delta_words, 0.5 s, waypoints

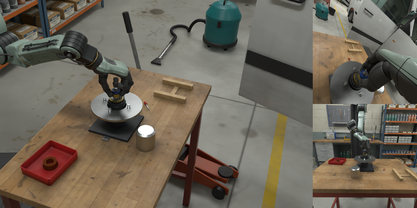R -117 742 1111, 5 100 5, 92 -7 39, 21, tips 20 35 148, 32 76 150, 8 74 149, -14 52 67. Base. Camera 898, 2 58 81, 100 -4 0

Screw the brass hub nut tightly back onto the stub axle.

R left 2 down 2 away 1 cw 36 close 15t505525492i496482494m500493497r500500500 B500500500
